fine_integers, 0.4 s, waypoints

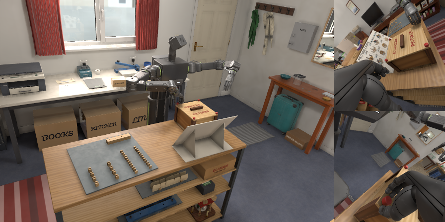R 348 -92 185, 0 2 -100, -17 99 2, 26, tips 12 20 104, 18 59 106, 3 59 105, -11 59 102, -23 60 92. L 434 338 298, 0 0 -100, -52 85 0, 81, tips 13 10 103, 18 -89 104, 3 -90 105, -11 -90 102, -24 -88 86. Base. Camera 1796 -1124 1079, -73 48 -48, 50 86 9
34791,-9198,18477,-2640,31295,385,2627,1244,2005,10426,1758,5925,10564,289,5859,10535,-1056,5897,10229,-2343,5969,9190,43400,33836,29791,-8464,30228,-32,8060,1267,1034,10330,1774,-8902,10426,338,-8951,10526,-1055,-9012,10209,-2367,-8786,8575,0,0,0

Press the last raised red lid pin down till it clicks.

34874,-8750,19715,-2635,31288,-51,2592,1255,1952,10426,1727,5885,10580,292,5868,10533,-1054,5918,10226,-2345,6062,9188,43392,33841,29787,-8465,30230,-41,8060,1265,1034,10330,1775,-8901,10426,338,-8950,10526,-1056,-9012,10210,-2368,-8785,8575,-3,-1,0
